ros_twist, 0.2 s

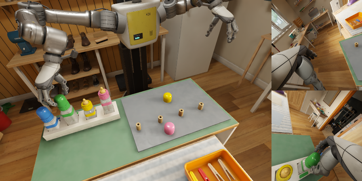R 498 -595 1035, 0 0 -100, 59 -81 0, 50, tips 13 18 134, 26 84 135, 7 84 135, -11 44 62. L 530 241 1096, 0 0 -100, -96 -29 0, 104, tips 9 10 133, 25 -112 135, 7 -113 135, -11 -113 131. Base. Camera 1024 -445 1413, -70 26 -66, 42 90 -9

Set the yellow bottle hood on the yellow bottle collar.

right_twist: {linear: {x: 0.006, y: 0.043, z: 0.157}, angular: {x: 0.01, y: 0.00, z: 0.17}}
right_gripper: {position: 0.052}
right_thumb: {thumb_x: 0.000, thumb_y: 0.000, thumb_z: 0.000}
right_index: {index_x: 0.000, index_y: 0.000, index_z: 0.000}
right_middle: {middle_x: 0.000, middle_y: 0.000, middle_z: 0.000}
right_ring: {ring_x: 0.000, ring_y: 0.000, ring_z: 0.017}
left_twist: {linear: {x: 0.000, y: 0.000, z: 0.000}, angular: {x: 0.00, y: 0.00, z: 0.00}}
left_gripper: {position: 0.104}
left_thumb: {thumb_x: 0.000, thumb_y: 0.000, thumb_z: 0.000}
left_index: {index_x: 0.000, index_y: 0.000, index_z: 0.000}
left_middle: {middle_x: 0.000, middle_y: 0.000, middle_z: 0.000}
left_ring: {ring_x: 0.000, ring_y: 0.000, ring_z: 0.000}
cmd_vel: {linear: {x: 0.000, y: 0.000}, angular: {z: 0.00}}
